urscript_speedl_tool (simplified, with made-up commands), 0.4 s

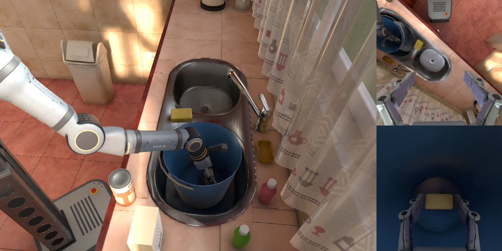R 89 871 540, 35 94 2, 12 -2 -99, 69. L -127 284 945, -1 100 0, -60 0 80, 106. Camera 1708, 0 74 67, 100 0 0

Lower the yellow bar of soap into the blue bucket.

right: speedl(in_tool([-0.017, 0.000, 0.048, 0.00, 0.09, -0.02]), a=5)
right: rq_move(112)
left: speedl(in_tool([-0.001, 0.000, 0.000, 0.00, 0.00, 0.00]), a=5)
left: rq_move(0)
